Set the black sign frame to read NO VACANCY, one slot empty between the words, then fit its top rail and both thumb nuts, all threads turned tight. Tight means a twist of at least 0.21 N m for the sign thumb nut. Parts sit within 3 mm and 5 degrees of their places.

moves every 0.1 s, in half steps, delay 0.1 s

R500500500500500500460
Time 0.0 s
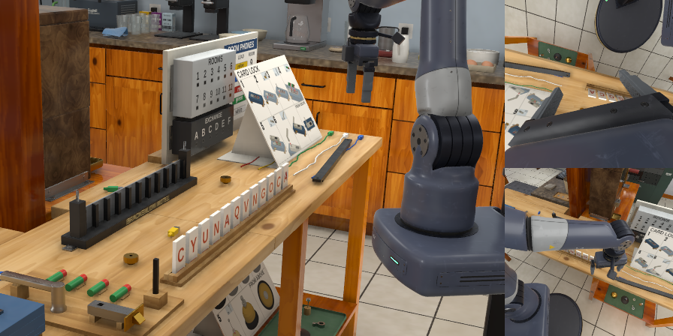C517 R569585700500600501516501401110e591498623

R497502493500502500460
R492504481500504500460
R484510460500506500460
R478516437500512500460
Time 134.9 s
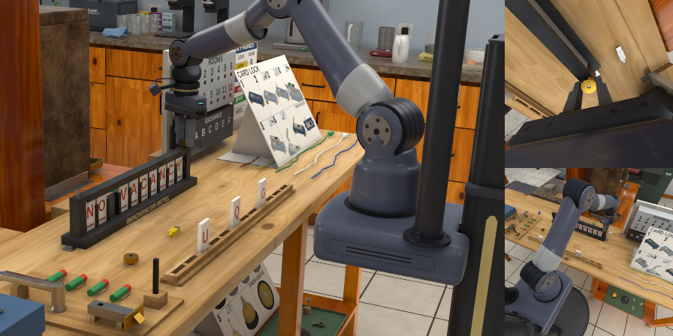C517 R463623714500600500447500585027e522525668

R502496500500610500500
R502496500500610500500
R502496500500602500500
R502496500500562500500
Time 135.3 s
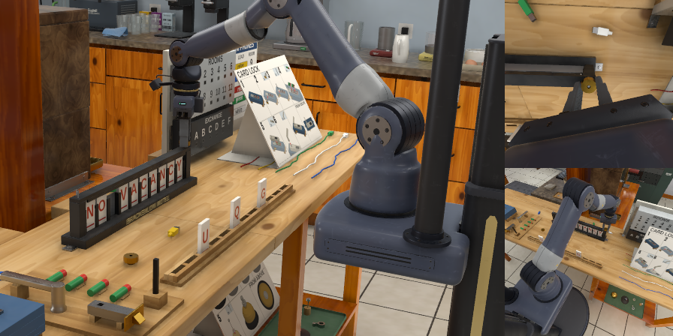C517 R463623714500600500526500596027e522525668

R502496500500522500500
hold
hold
R502496500500500500510
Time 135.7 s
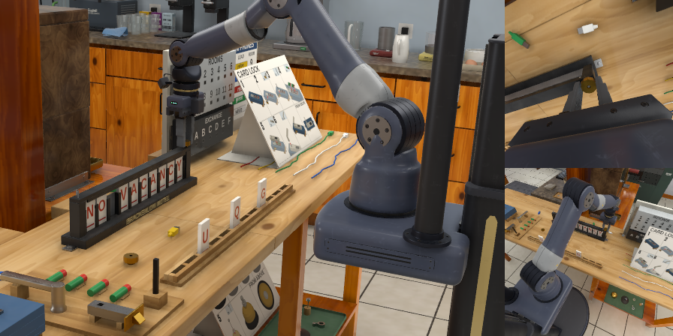C517 R463623714500600500544500590027e522525668

R502496500500500500508
hold
hold
hold
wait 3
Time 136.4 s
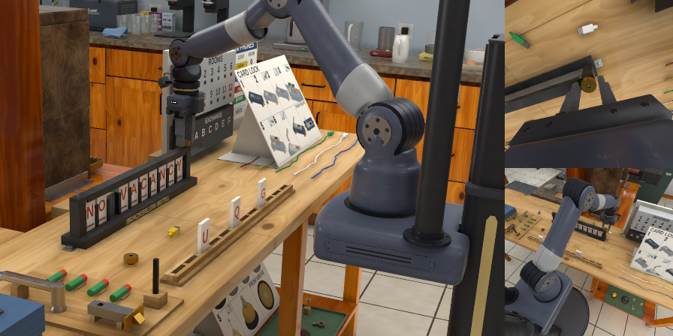C517 R463622715500600500544500590035e522525668

R502500500500492500500
R502500500500456500500
R502500500500418500500
R502498498500400500500
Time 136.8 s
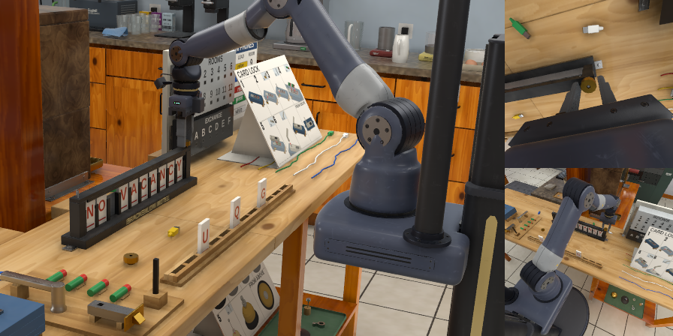C517 R463623715500600500512500599035e522525668

R502498498500398500500
R502498500500398500500
R502498500498396500500
R502498500498396500500
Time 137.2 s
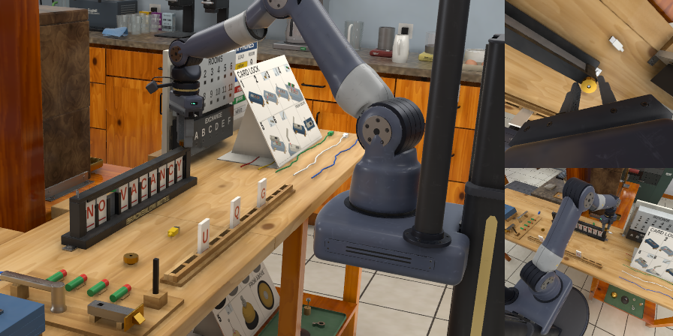C517 R463622714500600500439500579035e522525668

R502500500500398502500
R502500500500398502500
R502498500500396500500
R502498500500398500500
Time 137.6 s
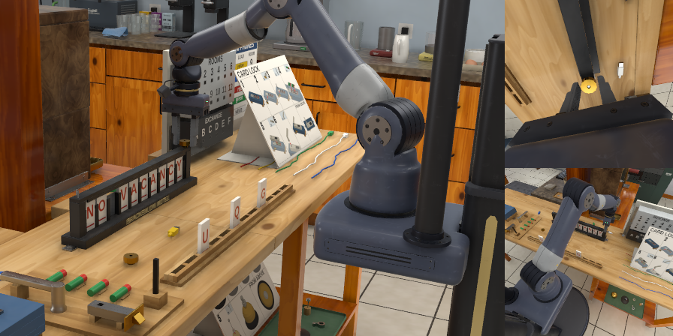C517 R463623715500600500401500512035e522525668

R502498500500398500500
R502498500500396500500
R502500500500404500500
R502500498500442500500
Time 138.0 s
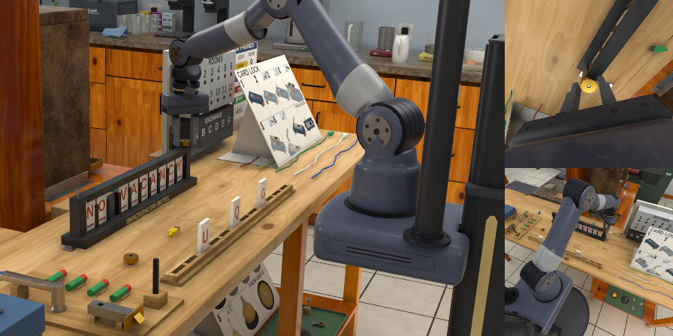C517 R463623715500600500420500440035e521525668

R502498498500480500500
R502498500
R502498500500500502465
hold
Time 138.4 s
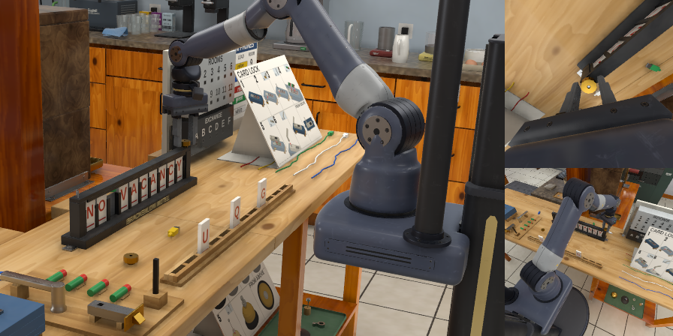C517 R463623714500600500426500433032e522525668

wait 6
R502500500
hold
hold
R502500500500544500500
